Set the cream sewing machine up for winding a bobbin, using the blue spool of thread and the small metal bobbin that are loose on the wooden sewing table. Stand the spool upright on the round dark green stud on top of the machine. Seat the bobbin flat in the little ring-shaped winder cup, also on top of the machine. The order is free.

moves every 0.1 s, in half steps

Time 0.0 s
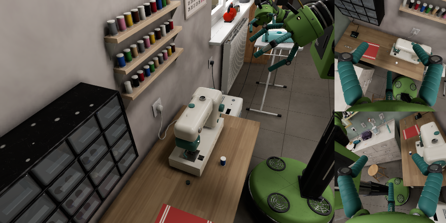C539 R603596499477541412403489520102e664611582 L555568385423562515485460590102e641573337

L500500500500500500461
L496510504
L488528507
L477558517496504500500
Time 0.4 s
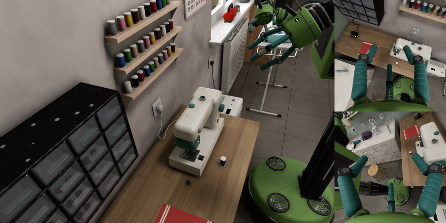C539 R603596499477541412403489520102e664611582 L554570385423562515485460590062e641573337

L467586525490508498500
L463612532484512497500
L460628536480516497500
L462638538478518497500
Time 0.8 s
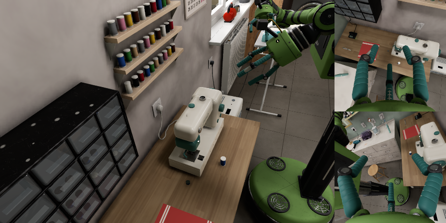C539 R603596499477541412403489520102e664611582 L548587390425564514490467594063e640573337

L466642539476520495500
L470644537474520495500
L474644537474520495500
L479646535474520495500
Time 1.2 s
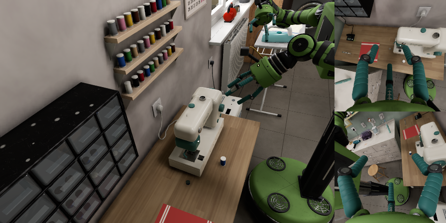C539 R603596499477541412403489520102e664611582 L543608395428568513499480598063e634575338

L483648535474520495500
L489648534474520495500
L493648534476520497500
L499648532476520497500
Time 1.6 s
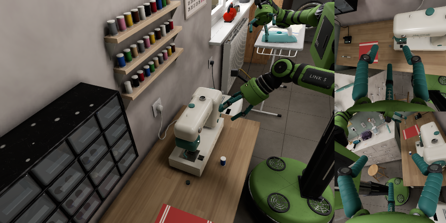C539 R603596499477541412403489520102e664611582 L541631400431571511510493599063e625581339

L503648530476520497500
L507648530474520495500
L509648528474520495500
L513648529474520495500
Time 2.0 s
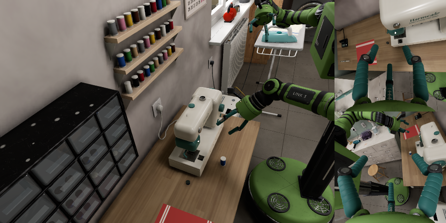C539 R603596499477541412403489520102e664611582 L542653405433574509520506598063e617591342

L517648527474520495500
L523648527474520495500
L527648525474520495500e468582537
L531646525474520497500
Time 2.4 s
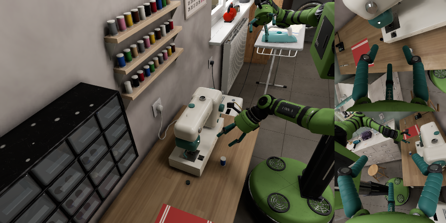C539 R603596499477541412403489520102e664611582 L545676409436577506530518594063e611604347

L533646523474520497500
L535642523476518497500
L537636520480516495500
L535618517486512497500
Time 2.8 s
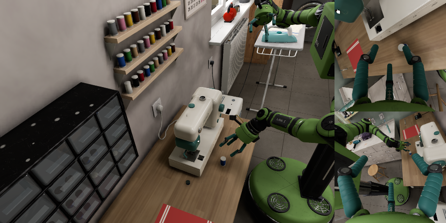C539 R603596499477541412403489520102e664611582 L550697412438578502539529587063e609617354

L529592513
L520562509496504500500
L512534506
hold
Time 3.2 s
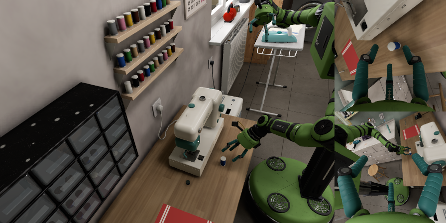C539 R603596499477541412403489520102e664611582 L553707414438578502541531586063e609624358

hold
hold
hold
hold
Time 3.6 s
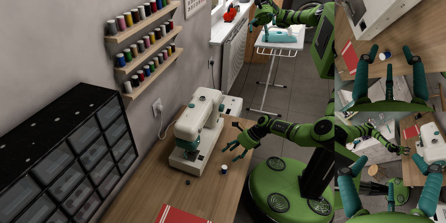C539 R603596499477541412403489520102e664611582 L553707414438578502541531586063e609624358

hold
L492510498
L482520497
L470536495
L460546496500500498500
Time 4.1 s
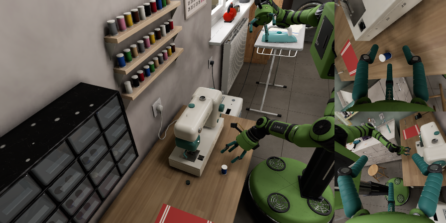C539 R603596499477541412403489520102e664611582 L551709413438578502541531586063e608625359

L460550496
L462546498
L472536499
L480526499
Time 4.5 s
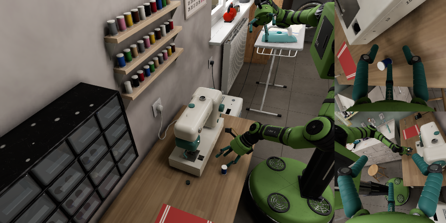C539 R602596499477541412403489520102e664611582 L545717413439579502542531586063e607629363

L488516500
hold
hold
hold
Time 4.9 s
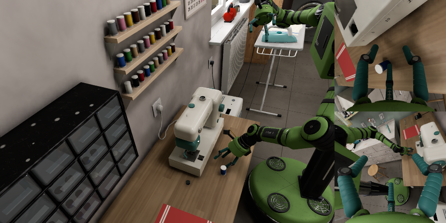C539 R603596499477541412403489520102e664611582 L544719413439579502542531586063e606630365

hold
hold
hold
L510488500
L518472497
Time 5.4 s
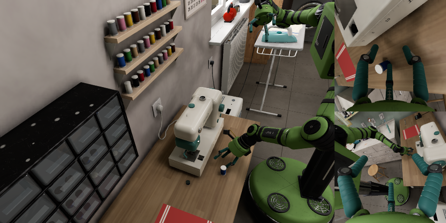C539 R603596499477541412403489520102e664611582 L544718413439579502542531586063e606630365

L525452483
L521440467500500502500
L500448448
L477464437
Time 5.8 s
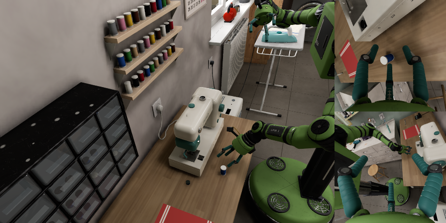C539 R603596499477541412403489520102e664611582 L547711409438579502541531586063e608624359

L464482440
L464492452
L475496471
L487498483
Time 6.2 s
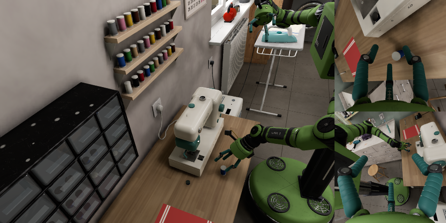C539 R602596499477541412403489520102e664611582 L542709401438578502541531586063e608620356

hold
hold
hold
hold
L500516500
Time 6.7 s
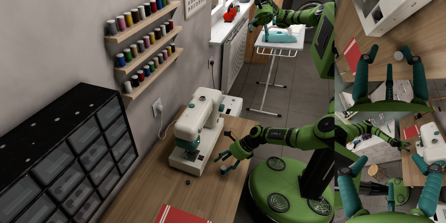C539 R603596499477541412403489520102e664611582 L541708401438578502541531586063e608620355

L500530500
L502546500
L502552498
L500548498
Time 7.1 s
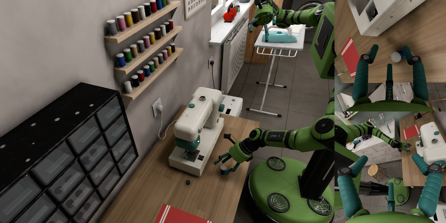C539 R603596499477541412403489520102e664611582 L541714400438578502541531586063e608623357

L500538498
hold
hold
L500504500
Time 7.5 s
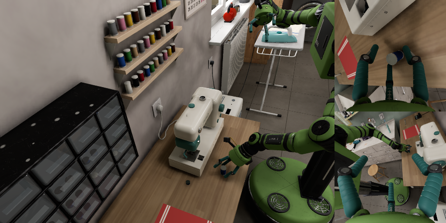C539 R603596499477541412403489520102e664611582 L541718400438578502541531586063e608626359

hold
hold
hold
L500500500500498500465
hold
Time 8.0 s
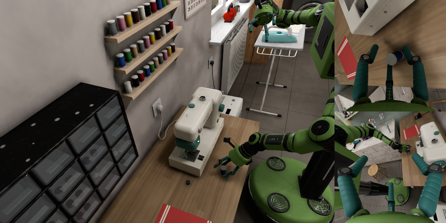C539 R603596499477541412403489520102e664611582 L541719400438578501541531586060e608626360

hold
hold
hold
hold
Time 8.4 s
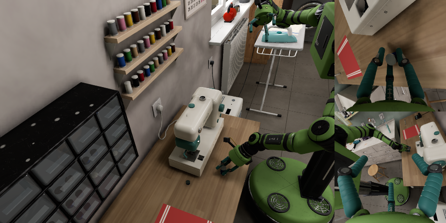C539 R603596499477541412403489520102e664611582 L541719400438578501541531586031e608626360

L500498500500500500495
L498480504
L496456508
L491420518500504500500
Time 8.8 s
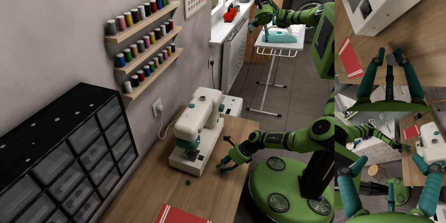C539 R603596499477541412403489520102e664611582 L541715401438578501541531586031e608625359

L489390524500506500500
L487368531500508500500
L485356535500510500500
L482352539500512500500
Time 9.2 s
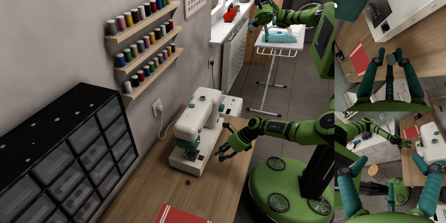C539 R603596499477541412403489520102e664611582 L539696405438578504544531584031e607616354

L482352543500514500500
L480354547500514500500
L478354551500514500500
L476356557500514500500
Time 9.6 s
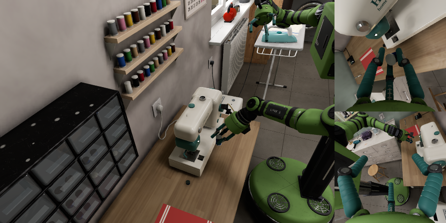C539 R603596499477541412403489520102e664611582 L536674412438578508550531581031e606607352

L473358563500514500500
L469366571500514498500
L465372581500514500500
L458384592500512500500
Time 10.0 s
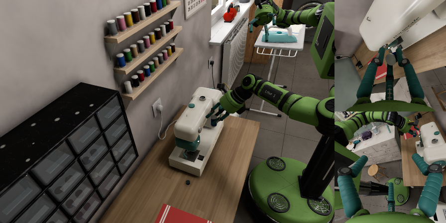C539 R603596499477541412403489520102e664611582 L531653423439578512556531577031e601603354

L454398604500512500500
L449424614500512500500
L447450618500512500500
L456476604
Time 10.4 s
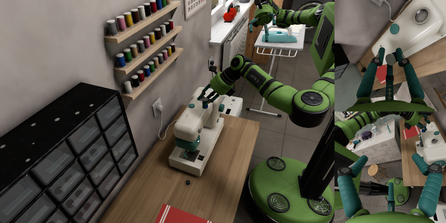C539 R603596499477541412403489520102e664611582 L523642440440579516560531573031e590604366

L465494581
L480500551
hold
L496500508
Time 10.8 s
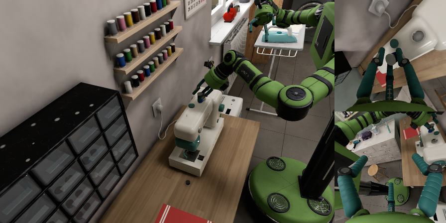C539 R602596499477541412403489520102e664611582 L520642448441579517561531573031e584606376

hold
hold
hold
hold
L486504505
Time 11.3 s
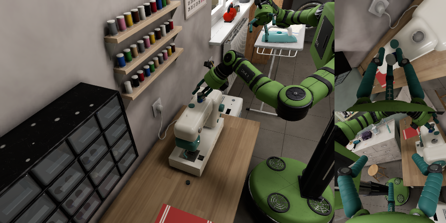C539 R603596499477541412403489520102e664611582 L520642448440579517561531573031e584606376

L472508511
L451516518
L441524524
L447530522
